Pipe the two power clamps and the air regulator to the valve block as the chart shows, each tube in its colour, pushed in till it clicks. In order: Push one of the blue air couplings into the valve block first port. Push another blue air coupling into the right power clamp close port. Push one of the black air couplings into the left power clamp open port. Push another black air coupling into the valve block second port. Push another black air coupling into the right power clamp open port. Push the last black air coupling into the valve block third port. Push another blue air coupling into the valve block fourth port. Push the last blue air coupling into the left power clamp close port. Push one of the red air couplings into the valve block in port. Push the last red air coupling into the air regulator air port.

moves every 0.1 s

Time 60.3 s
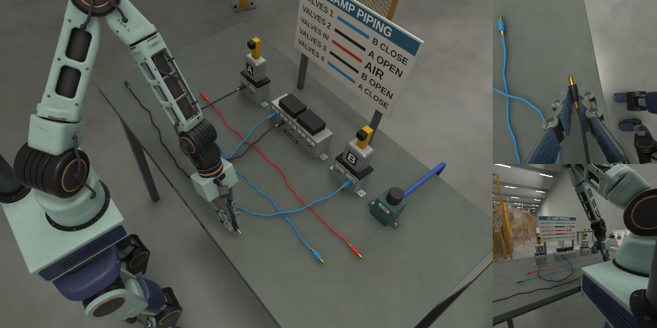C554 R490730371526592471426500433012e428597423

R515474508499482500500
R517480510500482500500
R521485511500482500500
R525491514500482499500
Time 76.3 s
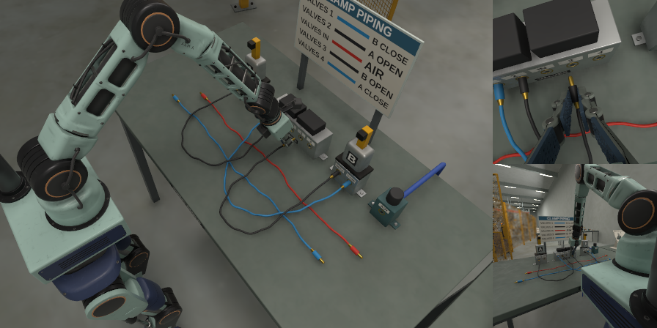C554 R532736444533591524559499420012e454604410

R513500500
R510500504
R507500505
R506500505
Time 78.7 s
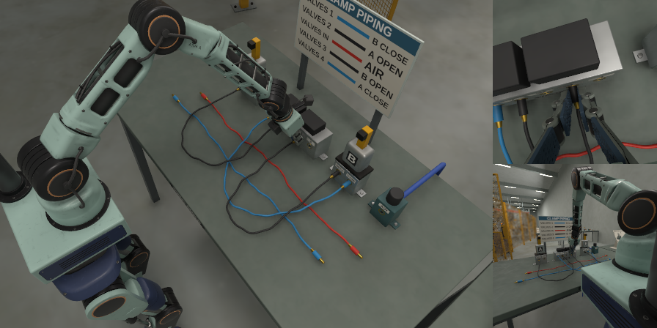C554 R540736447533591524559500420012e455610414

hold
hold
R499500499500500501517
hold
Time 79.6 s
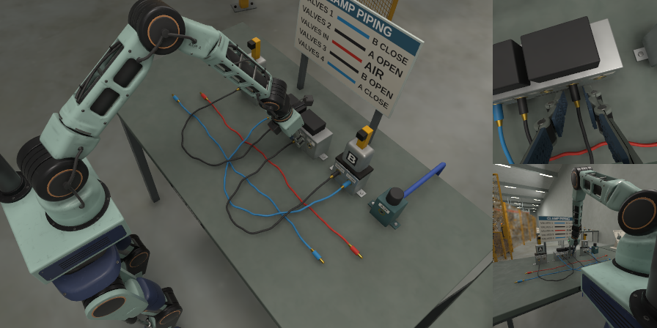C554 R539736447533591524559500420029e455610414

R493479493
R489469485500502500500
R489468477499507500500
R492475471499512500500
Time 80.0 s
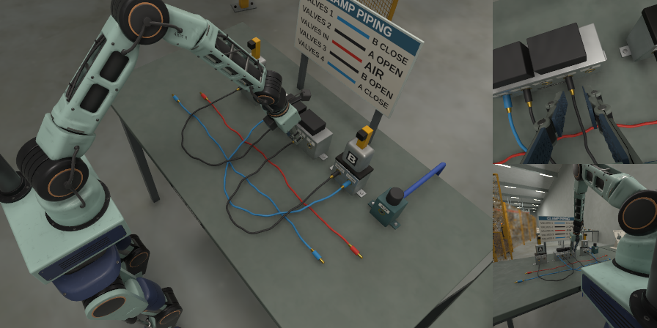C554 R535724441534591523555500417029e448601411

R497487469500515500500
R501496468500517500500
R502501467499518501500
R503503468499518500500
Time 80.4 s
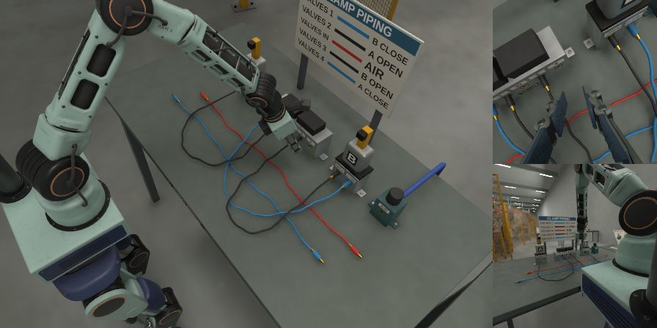C554 R535721427539591513533500406029e443597411

R504504468500518500500
R504504467500518500500
R503503468499517500500
R502503469499517500500
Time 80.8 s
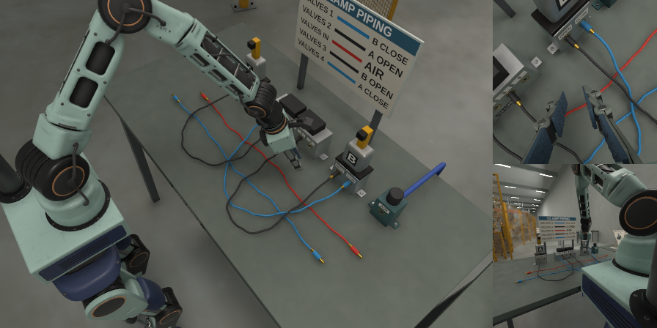C554 R536722413541591503507500400029e443598414

R503503467499518500500e498510514
R503503467499518500500e500512515
R503503468500518500500e502512513
R503503468500518500500
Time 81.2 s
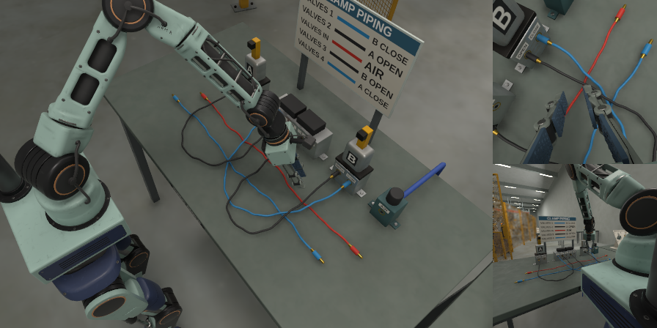C554 R537723399540591492480500402029e443603419

R504503467499518500500
R503503468499518499500
R503503468499518499500
R503503468500517500500
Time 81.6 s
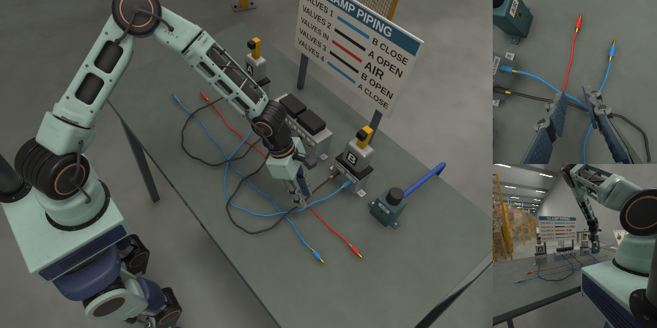C554 R538724384537591480454500411029e446609423

R503503468500517500500
R504505468499518500500
R504509469499518500500
R506515472499517500500
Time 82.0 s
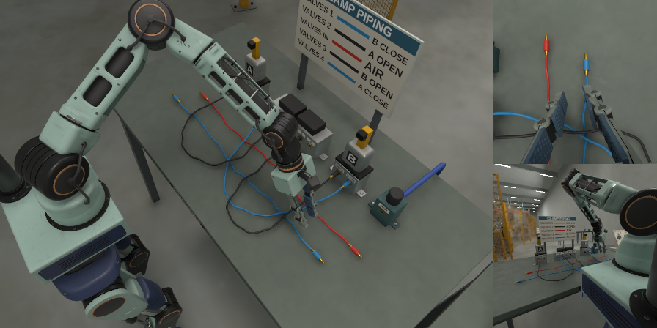C554 R540727370530591471432499427029e452618425

R508521473500516499500e521533502
R509525476500512499500
R509527482500506500500
R507521489
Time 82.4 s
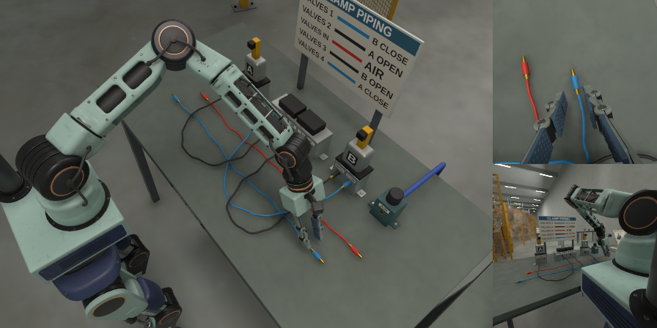C554 R543737360525591466420499440029e461631424

R503509496
hold
R500499501
hold
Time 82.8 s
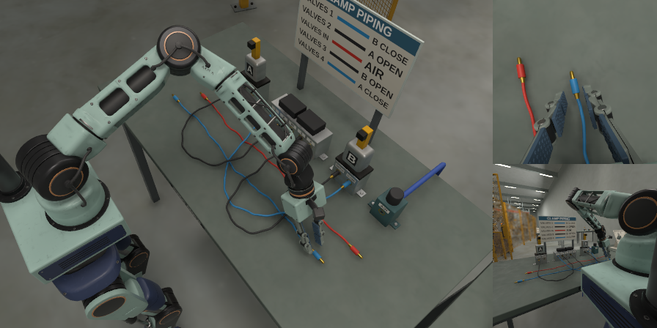C554 R544740359525591466420499440029e462632423

hold
hold
R501499500
hold
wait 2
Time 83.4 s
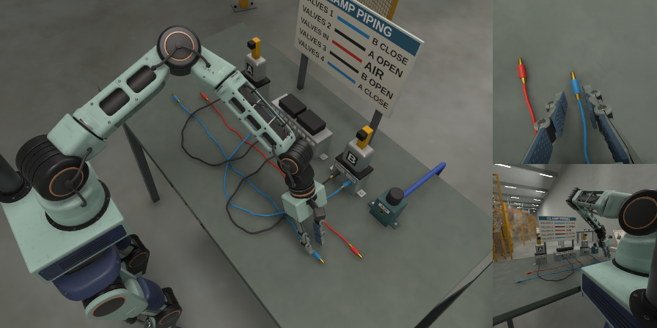C554 R545739359525591466420500440029e462632423

R501508496
R503514493500501500500
R504514493
R503511496
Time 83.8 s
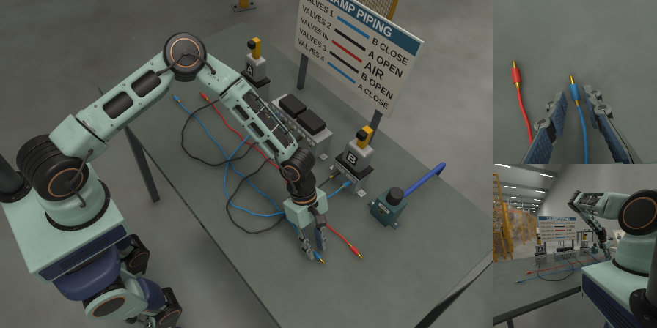C554 R546744356524591466419499441029e465635421

R501507499
R500504499
R500502499
R500502499
hold
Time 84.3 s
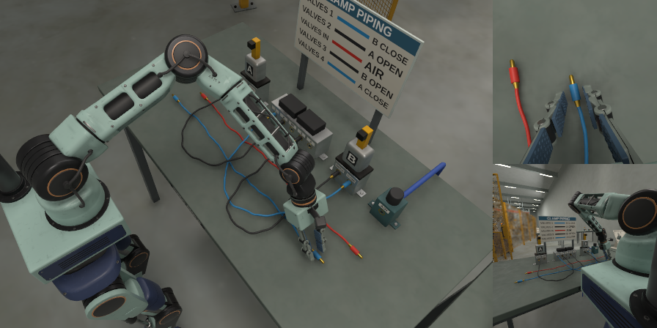C554 R546746356525591466420500441029e466636421

R500502499500500500490
R500502499500500500490
R500502499500500500490
R500501500500500500481
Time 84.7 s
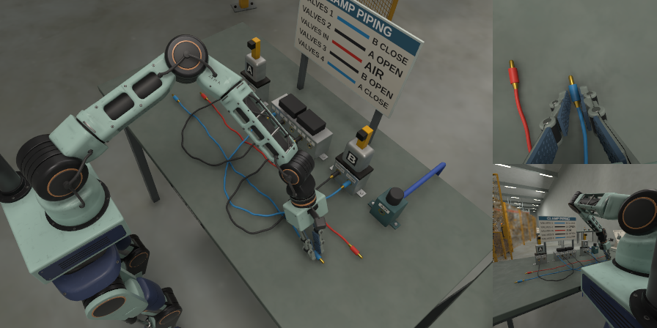C554 R546746356525591466420500441016e466636421

hold
hold
hold
hold
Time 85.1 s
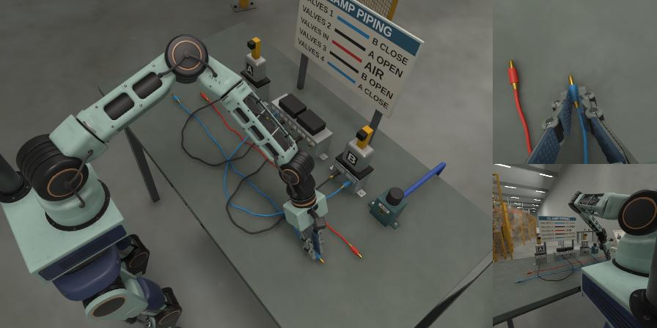C554 R546746356525591466419500441012e466636421

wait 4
R500501501
hold
hold
R500484500500499500500
R500468501500496500500
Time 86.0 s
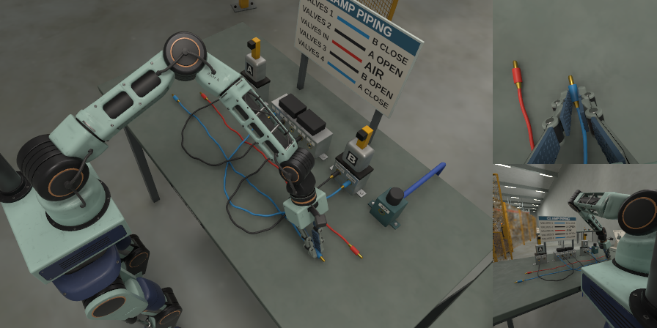C554 R546741357526591466421500439012e465634421

R499460503500490500500
R499463507500484500500e486463492
R497468514500482500500
R495473521500482501500
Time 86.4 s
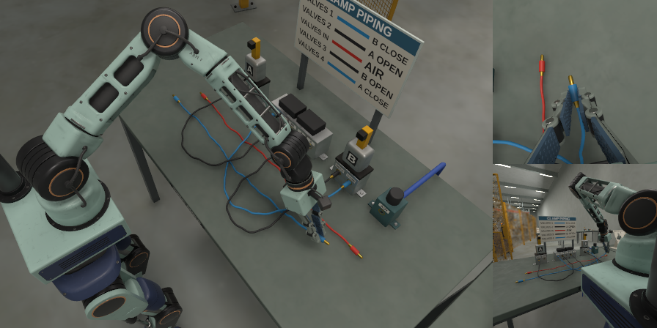C554 R545726361533591474437500422012e459618418

R493481528500481501500
R493489532500481500500
R492494535500481500500
R492498536500482501500
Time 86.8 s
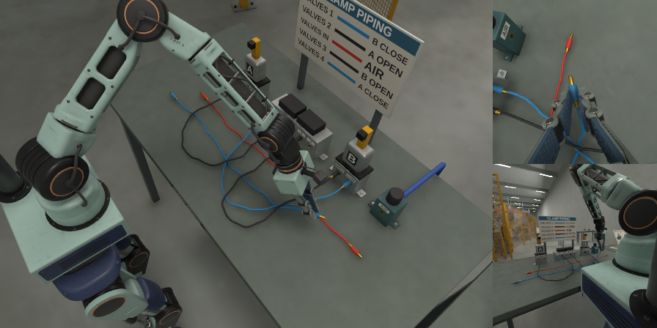C554 R542721375539591483462499408012e451605414

R492500536501482501500
R491500537501481501500
R491499536500481500500
R491500536500481500500
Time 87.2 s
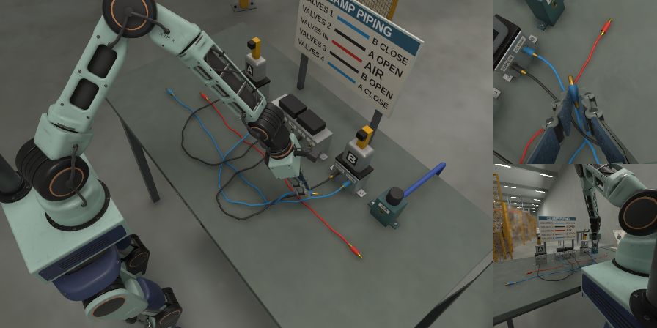C554 R538721391542591495489499401012e447598410

R492500536500481500500e496490490
R492499535501482501500e497492491
R491500536501482501500e498493490
R491500535501481500500
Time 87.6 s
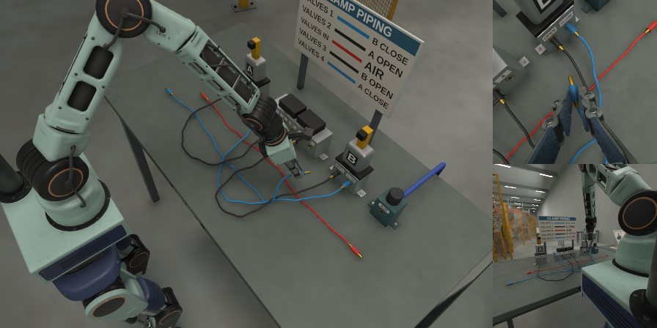C554 R535721407541591507518499402012e445595406

R491500536500481500500
R492500536500482501500
R493503537501482501500
R496508535501481500500
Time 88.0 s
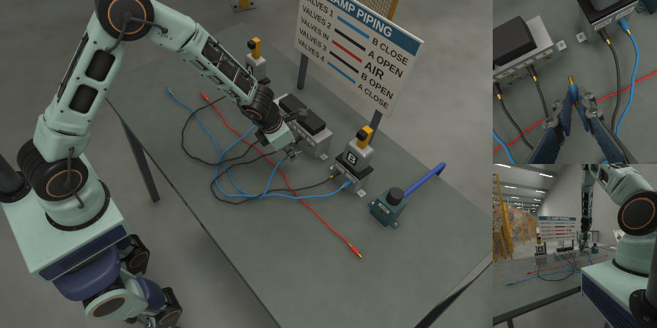C554 R531722423537591518545499411012e446594403

R500519529501483500500
R505528526500486500500
R512529521500492500500
R515524515501497500500
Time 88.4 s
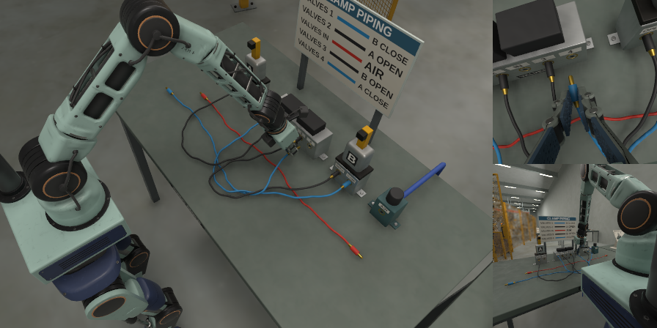C554 R535734434533592524560499420012e455601403

R510513507
R504504502
hold
hold
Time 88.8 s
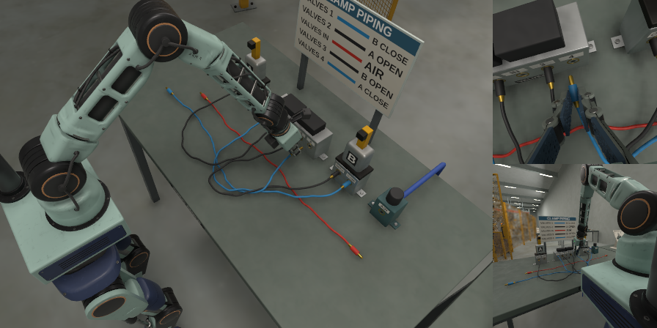C554 R536736435533591524560500420012e458605403

R507500499
R513499498
R512499501
R509499504
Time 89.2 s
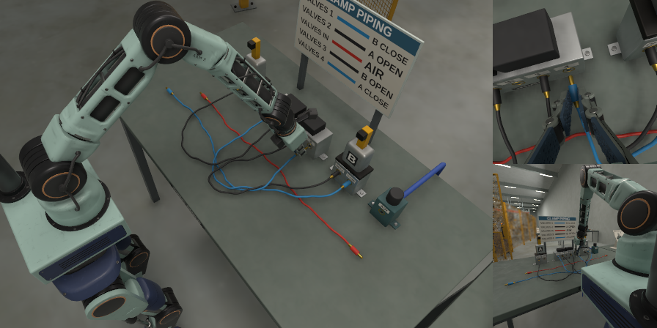C554 R541736435533591525560500420012e460607404

R507500505
R507500505
R506499505500500499500
R506499505
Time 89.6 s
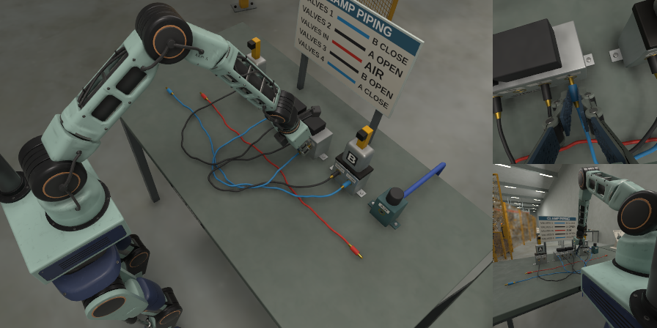C554 R543736437533591524560500420012e460609406

R505499504501500499500
hold
hold
R505498504e499502504
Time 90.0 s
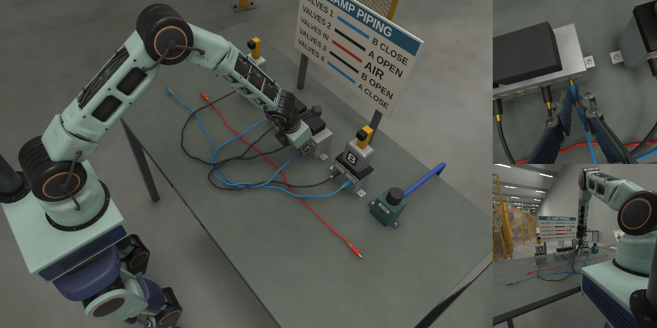C554 R544736437533591525560500420012e460609406

R506498504
R507498506501500498500
R510497508502500497500
R513497510502500496500
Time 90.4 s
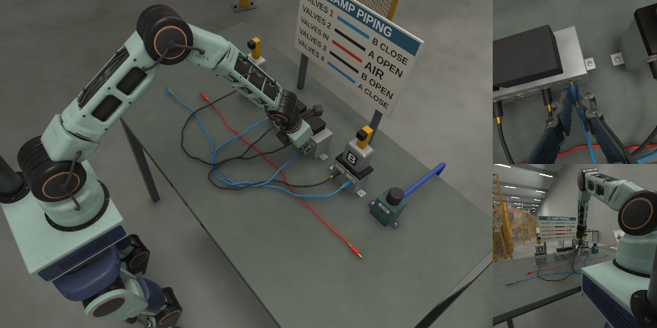C554 R545736438533591525560500420012e460610408

R515496511503500496500
R512497509
R511497509502501497500
R507498506500501498500
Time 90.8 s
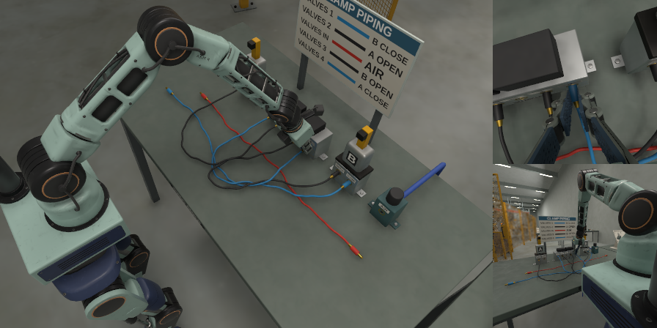C554 R546736438534591525559500419012e461611408

R503499502499500499500
R500500500500500500500
R499500499500500501500
R498500499
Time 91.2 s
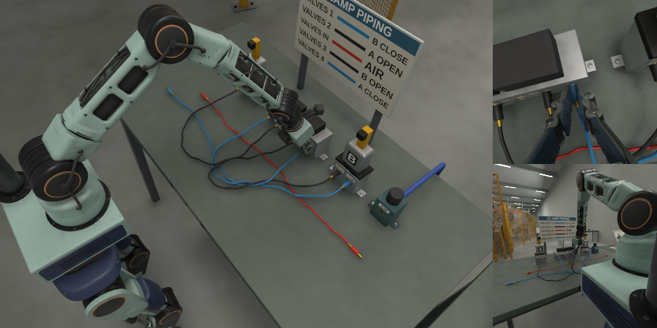C554 R546735438533591524559500420012e460611409

hold
hold
R500500500500500500500
hold
hold
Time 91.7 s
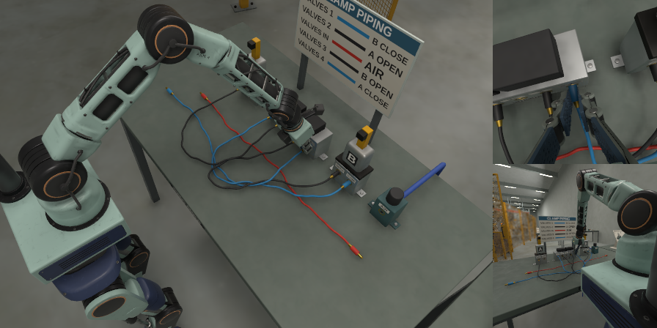C554 R546736438533591524559500420012e460611409

hold
R499500499500500500517
hold
hold
hold
